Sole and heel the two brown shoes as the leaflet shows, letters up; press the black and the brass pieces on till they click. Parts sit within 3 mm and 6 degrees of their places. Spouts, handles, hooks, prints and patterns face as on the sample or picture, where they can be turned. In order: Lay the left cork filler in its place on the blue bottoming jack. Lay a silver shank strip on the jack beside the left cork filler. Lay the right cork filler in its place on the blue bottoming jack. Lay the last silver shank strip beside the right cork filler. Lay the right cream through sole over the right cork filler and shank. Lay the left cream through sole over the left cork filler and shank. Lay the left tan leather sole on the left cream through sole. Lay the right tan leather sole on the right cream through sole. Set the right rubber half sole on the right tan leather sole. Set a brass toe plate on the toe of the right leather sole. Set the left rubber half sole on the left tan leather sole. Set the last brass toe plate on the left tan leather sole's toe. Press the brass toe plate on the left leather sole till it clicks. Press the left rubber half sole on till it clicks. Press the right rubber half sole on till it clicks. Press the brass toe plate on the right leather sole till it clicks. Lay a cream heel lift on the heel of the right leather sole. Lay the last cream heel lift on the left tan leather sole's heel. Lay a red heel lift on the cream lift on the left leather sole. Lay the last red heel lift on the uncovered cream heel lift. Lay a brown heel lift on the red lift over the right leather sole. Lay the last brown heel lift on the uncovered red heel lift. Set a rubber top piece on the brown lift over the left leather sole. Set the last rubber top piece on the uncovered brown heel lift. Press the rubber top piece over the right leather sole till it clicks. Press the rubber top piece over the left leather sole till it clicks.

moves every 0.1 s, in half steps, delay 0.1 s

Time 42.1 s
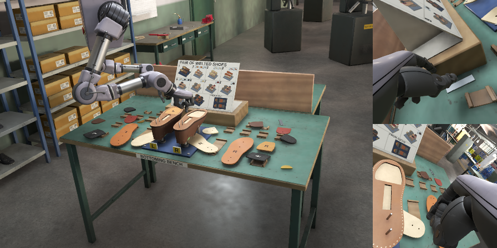C524 R487652644515599505586484548000t521545581i520547625m505543575r489540566l473537560e383609603 L448691796500600500403501524016t564439609i526394623m505422623r488448605l473460582e356617771

L518492493t492480484i503475482l488445484
Lt493494497i502481485m500483489r499491493l495478484
Lt496505508i501495497m500512503r501509506l500498498
Lt489512514i500503503m500566495r505556512l507530516
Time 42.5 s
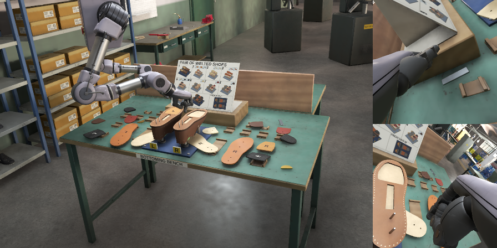C524 R486653644515599505586485548000t521545581i520547625m505543575r489540566l473537560e383609603 L444693797498600500403498523010t561400577i528377614m505372622r481367608l456380588e355617771

Lt481518515i499507504m500587457r508592482l515572505
Lt478515510i500501501m500568439r506581445l516578473
Lt483511505i500500501r502540441l510551452
Lt493505502i500498500
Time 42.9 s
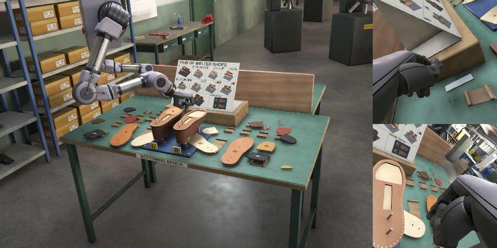C524 R487652644515599505586484548000t521545581i520547625m505543575r489540566l473537560e383609603 L448691796501600500403501524000t542415593i526394622m505459586r489457594l471449594e356617771

Lt497504502i500496499m500500494l500501484
Lt499502501i501494498m500499497r500500497l500500495
L496496498500500502500t498501500i501492498
L488492499500502502500i501491497
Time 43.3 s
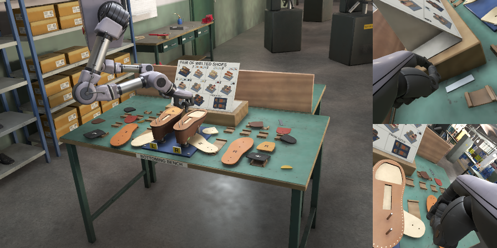C524 R487652644515599505586484548000t521545581i520547625m505543575r489540566l473537560e383609603 L449691796501600499403501524000t534421595i526396623m505460564r489463560l473464556e356617771

R500500500 L478514493502504506500i501491497
L471548485504506510500i501493497
L471564477503506512500i500501500
L475560479504506510500
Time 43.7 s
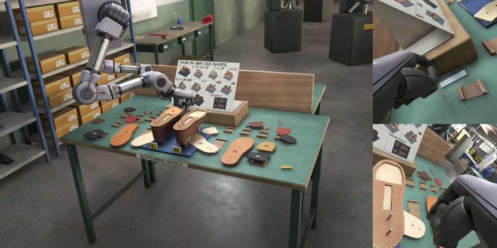C524 R487652644515599505586484548000t521545581i520547625m505543575r489540566l473537560e383610604 L444695795497600501404497526000t532421595i527386620m505459564r489463559l473464555e355617769

L482540489502504508500i500504501
L492516496i500502501
hold
hold
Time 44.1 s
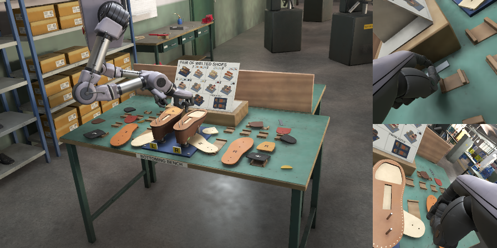C524 R487652644515599505586484548000t521545581i520547625m505543575r489540566l473537560e382609604 L440704792491600502405491529000t532421595i526390621m505459564r489463559l473464555e358619765

L500508500
L500514500
L500514500
L500510500
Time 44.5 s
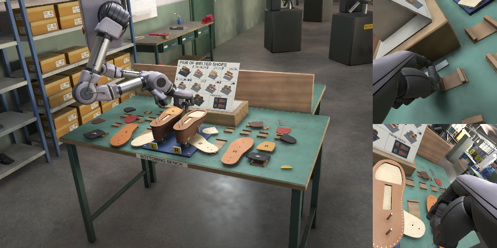C524 R487652644515599505586484548000t521545581i520547625m505543575r489540566l473537560e383609604 L440705792491600502405491529000t532421595i526390621m505459564r489463559l473464555e359620765

L500506504
L498506510502500500500
L495504516
L495504520i500503501
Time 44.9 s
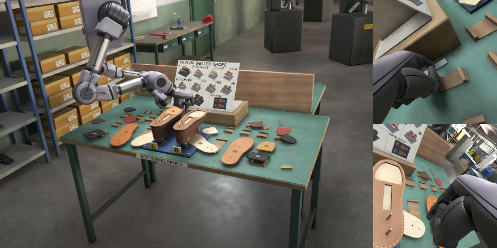C524 R487652644515599505586484548000t521545581i520547625m505543575r489540566l473537560e383609604 L441706793492600502405492529000t532421595i527388620m505459564r489463559l473464555e359620765

L497504524i500504501
L497504528i500505502
L495504530
L495504532
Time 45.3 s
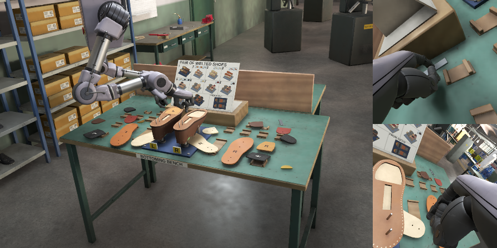C524 R487652644515599505586484548000t521545581i520547625m505543575r489540566l473537560e383609604 L440706798493600502405492529000t532421595i527388620m505459564r489463559l473464555e360618770

L495504532i499505502
L497504532i499506502
L495504532
L495504532
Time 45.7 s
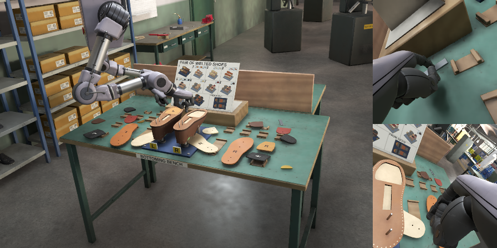C524 R487652644515599505586484548000t521545581i520547625m505543575r489540566l473537560e383609604 L440706804493600502405492529000t532421595i527389621m505459564r489463559l473464555e361617774

L495504532
L495504530
L495504526
L495504522
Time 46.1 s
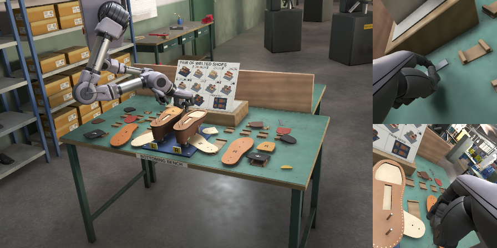C524 R487652644515599505586484548000t521545581i520547625m505543575r489540566l473537560e383609604 L439706811493600502405492529000t532421595i526390621m505459564r489463559l473464555e363616780

L497506518
L497504514
L496492508
L496478502
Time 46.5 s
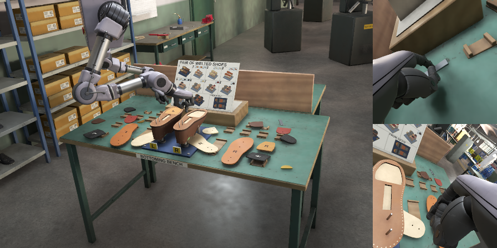C524 R487652644515599505586484548000t521545581i520547625m505543575r489540566l473537560e383609604 L439706814493600502405492529000t532421595i526391622m505459564r489463559l473464555e364615782

L500456500i500500501
L500442500i500497499
L500446502i500497499
L500456500
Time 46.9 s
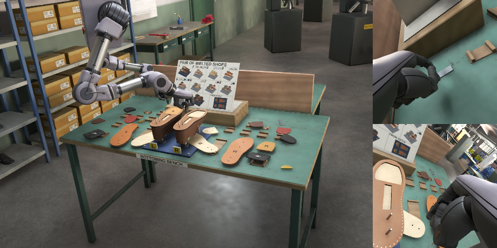C524 R487652644515599505586484548000t521545581i520547625m505543575r489540566l473537560e383609603 L439698815492600503405491529000t532421595i526392623m505459564r489463559l473464555e359612784

L500474500
hold
hold
hold
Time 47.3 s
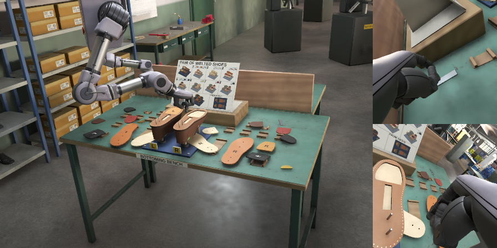C524 R487652644515599505586484548000t521545581i520547625m505543575r489540566l473537560e383609604 L439692815492600503405491529000t532421595i526391622m505459564r489463559l473464555e356610787

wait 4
Lt500502502
Lt499516516i500501501m500500502
Lt495540529i500503502m500499505r500499502l500499501
Lt488576527i500506503m500499508r500499504l500499502
Lt486566516r500499504l500499504
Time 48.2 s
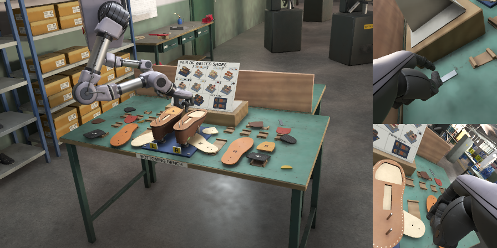C524 R487652644515599505586484548000t521545581i520547625m505543575r489540566l473537560e383609604 L439692815492600503405491529005t530446617i526392623m505459567r489463560l473464555e356610787

Lt488546502i500502501m500498505r500499504l500499504
Lt493524496m500498504r500498504
Lt496514496
hold
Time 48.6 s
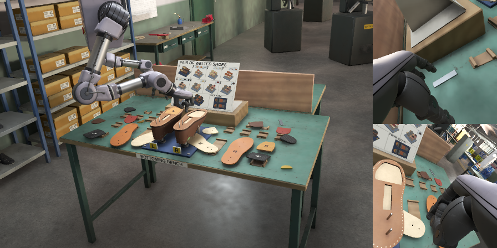C524 R487652644515599505586484548000t521545581i520547625m505543575r489540566l473537560e383609604 L439692815492600503405491529065t516506625i526395624m505457574r489461565l473463559e356610787

L506502502498502502500t499496500i499507501
L522502507492506504500t500490501i499510501
L542502510484508505500t500487501i499512501
L558502513478512509500t500488500i499511500
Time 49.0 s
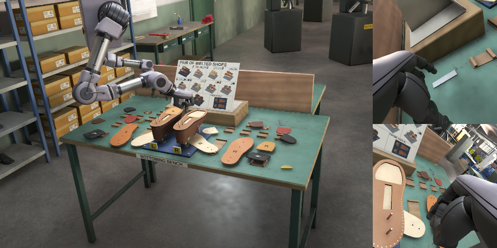C524 R487652644515599504586484548000t521545581i520547625m505543575r489540566l473537560e382609604 L441692815490600500405491531061t515506624i525402626m505457575r489460566l473463559e359611787

L564502513475514511500t500488500i499511500
L558502511480512509500t500489500i499511500
L540500508486508507500t500489500i499510500
L516500503t500489500i499511500
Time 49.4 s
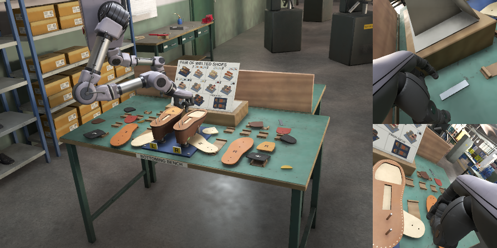C524 R487652644516599504586484548000t521545581i520547625m505543575r489540566l473537560e382610604 L453693817483597485409490541040t515491624i524416626m505457575r489460566l473463559e382613790

L504500500t500490500i499511500
Lt500492500i499511500
Lt500493500i499511500
Lt500492500i500505500
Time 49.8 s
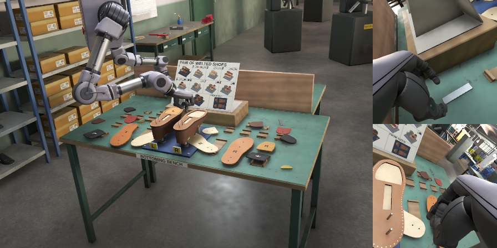C524 R487652644515599504586484548000t521545581i520547625m505543575r489540566l473537560e382609604 L455693817481597483410490542021t515479624i523429626m505457575r489460566l473463559e387613790

Lt500491500i500506500
Lt500498500i500505499m500500499
Lt501491497i499515496m500500497r500500498l500500498
Lt500494498i499509497m500500498
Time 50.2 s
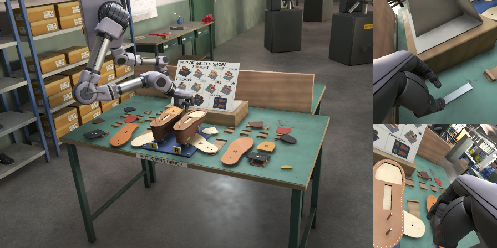C524 R487652644515599505586484548000t521545581i520547625m505543575r489540566l473537560e383609604 L455693817481597483410490542008t515470624i522437626m505457575r489460566l473463559e387613790

Lt500506502i501491503
Lt499527504i503466505m500500501r500500501l500499500
Lt500537502i504462504l500500501
Lt500535498i503466498m500500502r500500502l500500502
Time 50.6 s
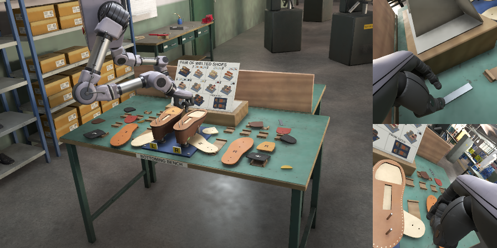C524 R487652644515599505586484548000t521545581i520547625m505543575r489540566l473537560e383609604 L455693817481597483410490542016t515475626i522432627m505457573r489460564l473462558e387613790

Li502479496
Lt500512497
hold
Lt500503499
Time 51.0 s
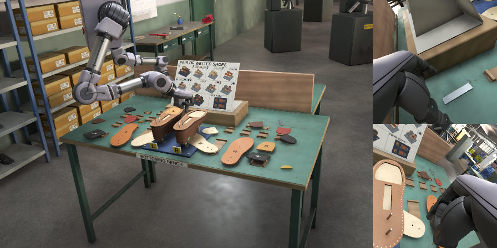C524 R487652644515599505586484548000t521545581i520547625m505543575r489540566l473537560e383609604 L455693817481597483410490542066t515509624i525399626m505457574r489460566l473462559e387613790

L498504498502498500500t500493501i500501500
L496512492504494496500t500489501i500505500
L495518486508488494500t500487501i499507500
L493520486508486492500t500489497i500506499
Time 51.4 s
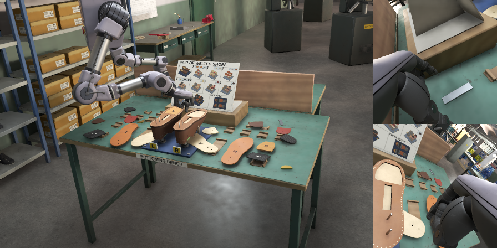C524 R487652644515599505586484548000t521545581i520547625m505543575r489540566l473537560e383609604 L455694817483597484409490540061t515505624i525403627m505457574r489460566l473462559e385613790

L495520486508488492500t500489491
L495518486508488492500t500489487i500504497
L495518484510486492500t500489487i500506493
L495520486510486492500t500490492i499509489
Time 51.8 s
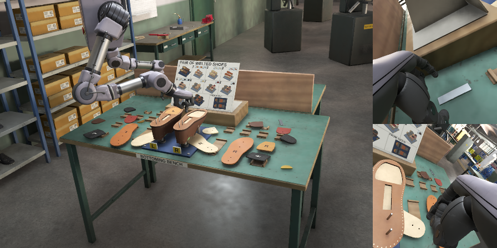C524 R487652644515599505586484548000t521545581i520547625m505543575r489540566l473537560e383609604 L454698814489599489405493531042t515490616i524410626m505457574r489460566l473462560e378616785

L495520486508488492500t500490496i499510486
L495518486508488492500t500490499i499510490
L495518486508486492500t500490500i499509495
L495520486508486492500t500491500i499510499
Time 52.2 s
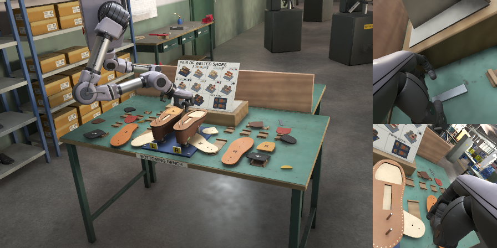C524 R487652644515599505586484548000t521545581i520547625m505543575r489540566l473537560e383609604 L453702811495600495402496521023t515478608i524423611m505457574r489460566l473462560e372618779

L496516490508490494500i499510500
L498506494t500501500i500503500
Lt501501498i500505497m500500498r500500498l500500499
Lt500507500i500503500m500500499r500499500l500500501
